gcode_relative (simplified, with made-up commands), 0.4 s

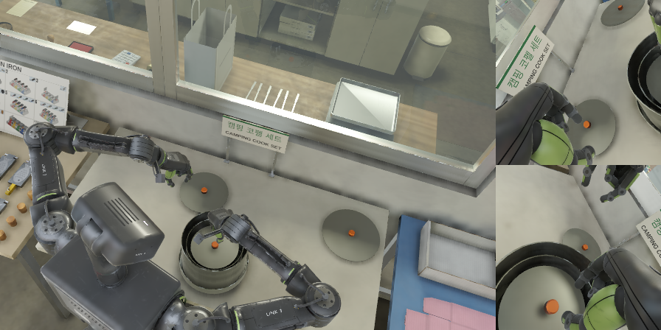R 379 -46 203, 0 -1 -100, 57 82 0, 20, tips 15 22 124, 15 71 125, 7 43 74, -10 40 66, -21 39 60. L 442 152 252, -1 -1 -100, -87 50 0, 21, tips 15 -22 124, 15 -71 125, 6 -44 74, -10 -40 66, -21 -39 59. Base. Camera -200 -408 1441, 56 27 -78, 55 -83 9

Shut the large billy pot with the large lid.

T1 G91 G1 X-0.6 Y1.4 Z0.3 A0.0 B0.0 C0.0 S20.6
T2 G91 G1 X-0.6 Y1.6 Z0.0 A-0.1 B0.0 C0.0 S20.6
M100 (base) 2.1 -4.9 0.9
